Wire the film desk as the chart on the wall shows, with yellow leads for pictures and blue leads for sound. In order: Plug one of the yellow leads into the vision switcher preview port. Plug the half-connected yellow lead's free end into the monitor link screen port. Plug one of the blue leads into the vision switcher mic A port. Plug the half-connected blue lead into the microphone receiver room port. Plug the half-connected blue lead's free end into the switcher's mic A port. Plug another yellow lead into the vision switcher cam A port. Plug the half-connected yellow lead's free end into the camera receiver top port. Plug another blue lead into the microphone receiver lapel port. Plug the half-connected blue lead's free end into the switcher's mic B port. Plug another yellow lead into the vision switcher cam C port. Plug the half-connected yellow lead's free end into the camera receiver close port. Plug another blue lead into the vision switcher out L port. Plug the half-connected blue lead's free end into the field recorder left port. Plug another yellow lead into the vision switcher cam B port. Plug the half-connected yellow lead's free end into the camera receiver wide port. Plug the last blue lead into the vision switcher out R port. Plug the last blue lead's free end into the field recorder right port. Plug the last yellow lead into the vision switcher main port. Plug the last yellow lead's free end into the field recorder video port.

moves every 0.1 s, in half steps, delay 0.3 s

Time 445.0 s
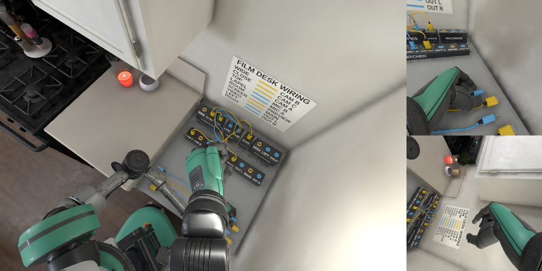C568 R517607280562567541445500584016t515525624i515568625m507544574r490540566l479539559e516641199 L554751249556574464446500416010t516471625i515436625m507456574r490460566l479461559e448701297

Lt498496499i500501500
Lt499488496i501511496m500500499r500500499l500500499
Lt501476490i504522490m500500497r500500497l501500497
Lt502468484i506530484
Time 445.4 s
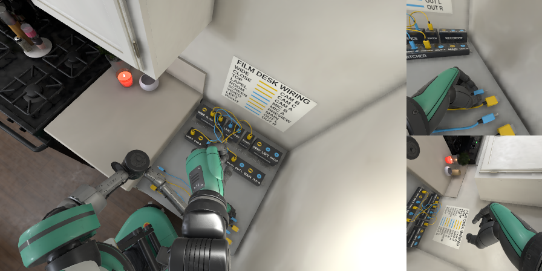C568 R517607280562567541445500584016t515525624i515568625m507544574r490540566l479539559e516641199 L554751248556574464445500416002t517465625i516441626m507456574r490460566l479461559e448701297

L500496500t502469485m500500497r500500497l501499497
L498488500m500500497r500500497
L500480500t502473488i505527487m500500497r500500497l500500498
L500476502t501480493i504520492m500500497r500500497l500500498
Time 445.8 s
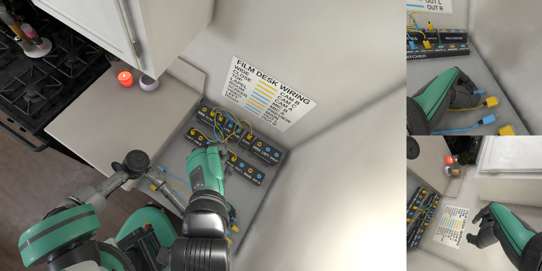C568 R518607280562567541445500584016t515525624i515568625m507544574r490540566l479539559e516641199 L554751249556574464446500416000t517463624i516442625m507456572r490460564l479461558e448701297

L500476500t500486495i502514495m500500497r500500497l500500498
L500480498m500500497r500499497l500499498
Lt504486495i498515494m500500497l500499498
L500496500m500500497
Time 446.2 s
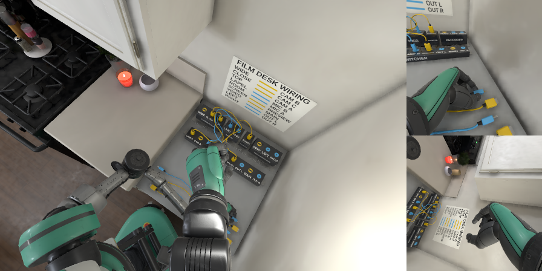C568 R518607280562567541445500584016t515525624i515568625m507544574r490540566l479539559e516641199 L554749249556574464446500416000t517463624i517442625m507456569r490460561l479461555e448700298

Lm500499498r499499499l500499499
hold
L500498500
L502490504506504501500i502515494r500498499e505484506
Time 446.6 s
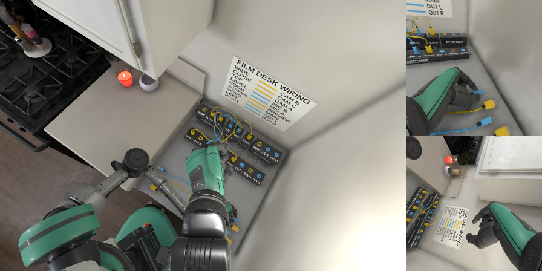C568 R518607280562567541445500584016t515525624i515568625m507544574r490540566l479539559e516641199 L554746249556574464446500416000t516463624i516442626m507456564r490459557l479459552e448699298

L501482508514510501500
L503472512522516504500
L506466519530520505500
L510460529532520505500
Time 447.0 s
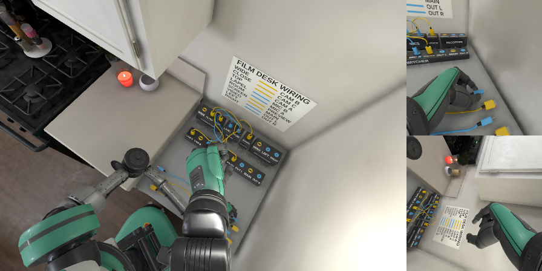C568 R518607280562567541445500584016t515525624i515568625m507544574r490540566l479539559e516641199 L554745249556575464445502417000t517463624i516442625m507455563r490458557l478459551e448698299

L509460535532520505500
L511462539534522505500
L510466543534522505500e497452516
L512468547532522505500e495454514
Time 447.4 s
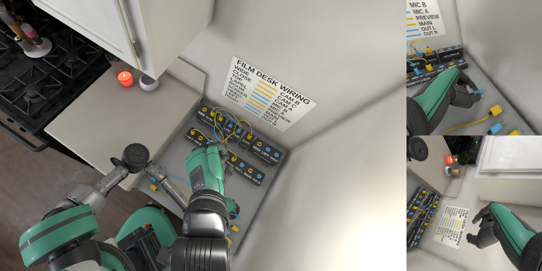C568 R518607280562567541445500584016t515525624i515568625m507544574r490540566l479539559e516641199 L555738253549583473434515426000t517463624i516442625m507455563r490457556l478459551e449691302

L512472547532522505500e493460511
L512476547532522505500e495462510
L512480549532520503500
L512482549534522503500
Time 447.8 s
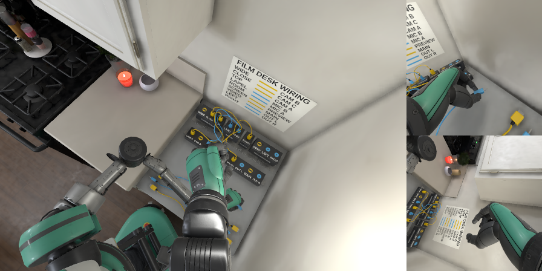C568 R518607280562567541445500584016t515525624i515568625m507544574r490540566l479539559e516641199 L557731263543589487423528443000t517463624i516442625m507455563r490457556l478459551e448681305

L512484549534522505500
L512488551532520505500
L512490551532520505500t500486495
L510492551532522505500t500484494i503516494
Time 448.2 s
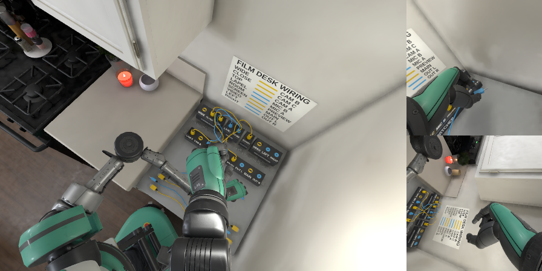C568 R518607280562567541445500584016t515525624i515568625m507544574r490540566l479539559e516641199 L559727274539592502415537464000t517463624i516442625m507455563r490457556l478459551e447674307

L510494551532522503500t500486495i503514495e498474502
L512498551534522503500
L512502551534522505500t500484494i502516493
L512506549532522505500
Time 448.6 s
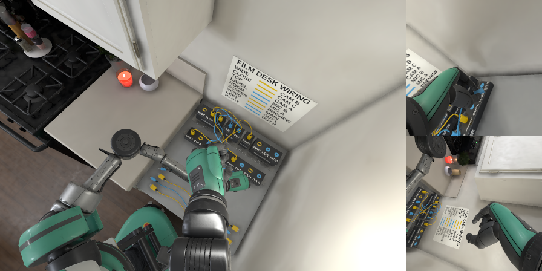C568 R518607280562567541445500584016t515525624i515568625m507544574r490540566l479539559e516641199 L561725285537591519409540487000t517463624i516442625m507455563r490457556l478459551e446669308

L510508547532522505500t500486495i502515494
L509512541534520503500t501482493i503517493
L507516537534520503500t500486495i502514495
L503522530532522505500t501484494i503516494
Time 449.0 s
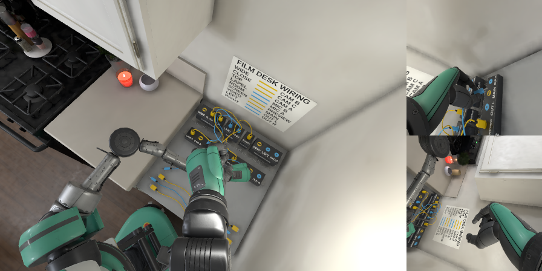C568 R518607280562567541445500584016t515525624i515568625m507544574r490540566l479539559e516641199 L564725297538586534408537511000t517463624i516442625m507455563r490457556l478459551e446665307

L504520524532522505500t500486495i502514495
L502520518530520505500
L501522512528518504500
L501520508520512502500
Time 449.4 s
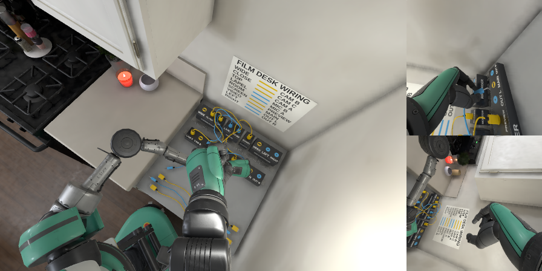C568 R518607280562567541445500584016t515525624i515568625m507544574r490540566l479539559e516641199 L566729305542577548410528533000t517463624i516442625m507455563r490457556l478459551e447665307

L502516504510506501500
L500512502504504500500
L500508502
hold
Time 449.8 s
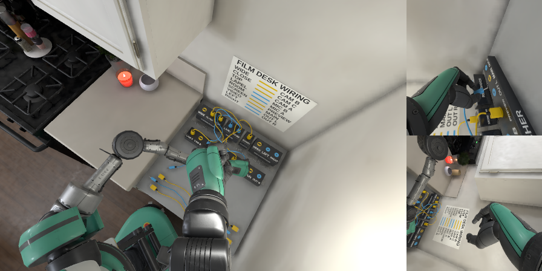C568 R518607280562567541445500584016t515525624i515568625m507544574r490540566l479539559e516641199 L566733309547568557415518549000t517463624i516442625m507455563r490457556l478459551e448667306

hold
hold
hold
hold
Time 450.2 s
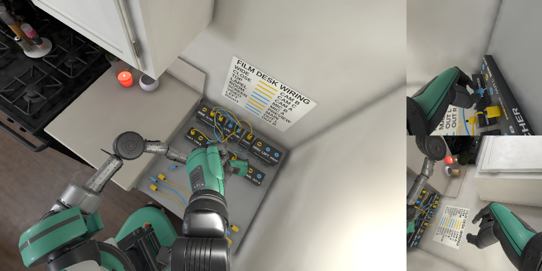C568 R518607280562567541445500584016t515525624i515568625m507544574r490540566l479539559e516641199 L566735309547567557415517551000t517463624i516442625m507455563r490457556l478459551e448668306

L500498496510496501500
L501496494522490500500e515490489
L503494492528488500500t500485495i503517494
L503492492530488501500
L503492492532488501500t500486495i503515494
L502496494532490501500
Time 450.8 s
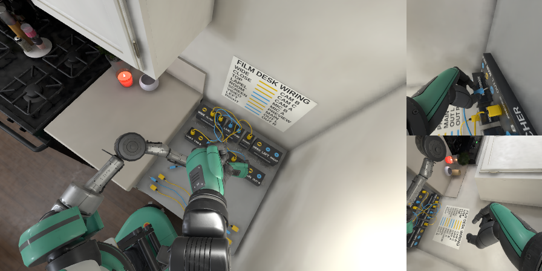C568 R518607280562567541445501584016t515525624i515568625m507544574r490540566l479539559e516641199 L566734309545563563414513549000t517463624i516442625m507455563r490457556l478459551e450668305

L502498494530490501500
L502496496526490500500
L500496496516494501500
hold
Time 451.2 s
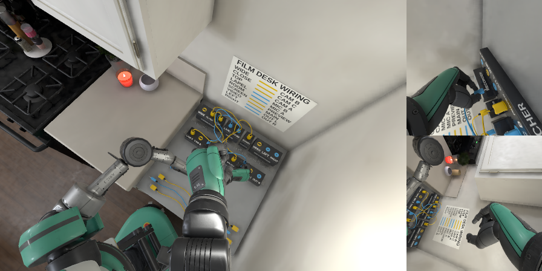C568 R518607280562567541445500584016t515525624i515568625m507544574r490540566l479539559e516641199 L567733308539547579410502543000t517464624i517442625m507455563r490457556l478459551e455667301

hold
hold
L500516500502500494500
L500530500505500488500
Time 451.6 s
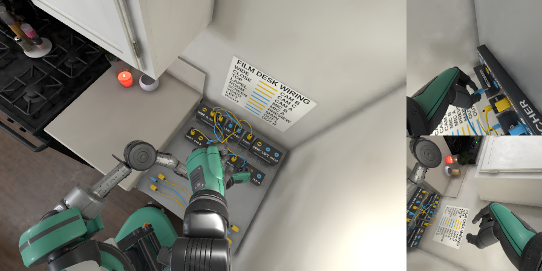C568 R518607280562567541445500584016t515525624i515568625m507544574r490540566l479539559e516641199 L567732308535537586408496539000t517464624i517442625m507455563r490457556l478459551e459668299

L500528498505500490500t501484494i502516494e496536500
L500512500t500485495i501514495e496526502
L500504502i502514495
L500504500t500486495
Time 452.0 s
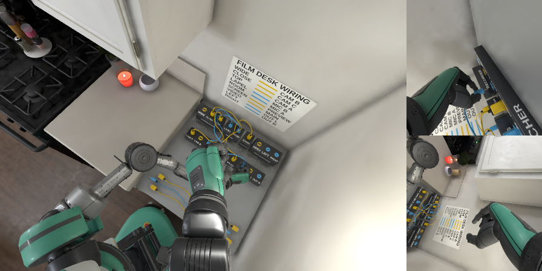C568 R518607280562567541445500584016t515525624i515568625m507544574r490540566l479539559e516641199 L567736308536534587408500539000t517464624i517442625m507455563r490457556l478459551e459671298

L500504498
L500506498
L498506500
L498506500
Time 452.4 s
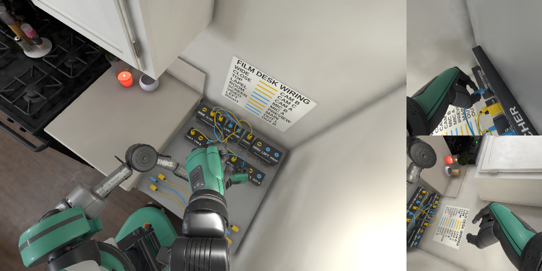C568 R517607280562567541445500584016t515525624i515568625m507544574r490540566l479539559e516641199 L567737308537533587408500539000t517464624i517442625m507455563r490457556l478459551e458675298

L498506502
hold
L500504502
hold
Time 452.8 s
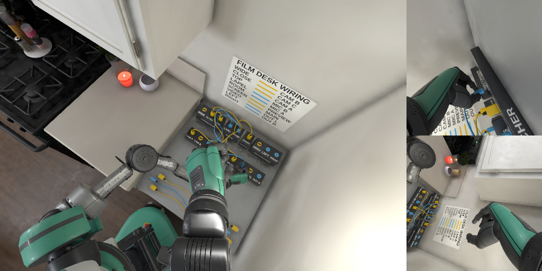C568 R518607280562567541445500584016t515525624i515568625m507544574r490540566l479539559e516641199 L567738308537533587408500539000t517463624i517442625m507455563r490457556l478459551e458676298

Lt501485495i502517494
Lt502481493i503520492
Lt503478492i504523490
Lt503475490i504526488
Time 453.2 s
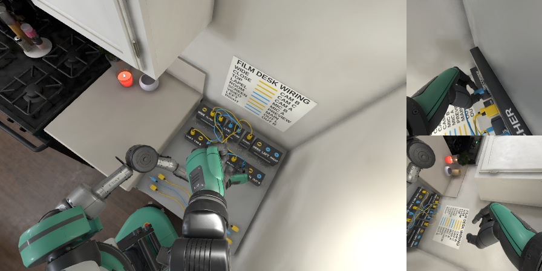C568 R518607280562567541445500584016t515525624i515568625m507544574r490540566l479539559e516641199 L567739308537533587408500539000t516463624i517442625m507455563r490457556l478459551e459676298

Lt503473488i505528486
L498500500t504469485i507530483
hold
L500502502i506530484
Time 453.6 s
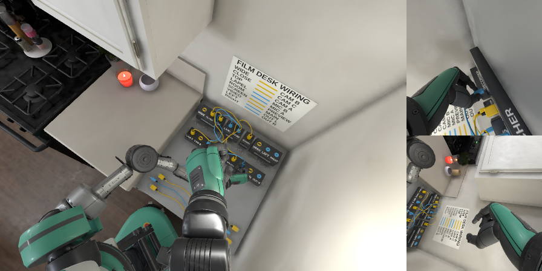C568 R517607280562567541445500584016t515525624i515568625m507544574r490540566l479539559e516641199 L567739308537533587408500539000t517463624i516442625m507455563r490457556l478459551e459676298

L500506502
L498510502
L498512502
L498514504
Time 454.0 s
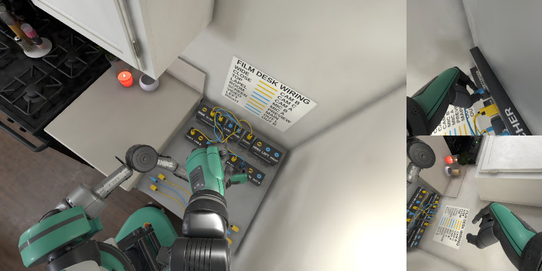C568 R518607280562567541445500584016t515525624i515568625m507544574r490540566l479539559e516641199 L567739308537532587408500539000t517463624i516443625m507455563r490457556l478459551e458676298

L498514504
hold
L498508502500500502500
L498508502
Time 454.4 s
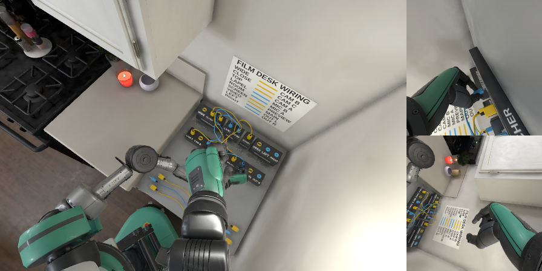C568 R517607280562567541445500584016t515525624i515568625m507544574r490540566l479539559e516641199 L567740308537532587408501539000t517463624i516442625m507455563r490457556l478459551e458677298

hold
hold
L500506502
L500504502t502477490i504523489
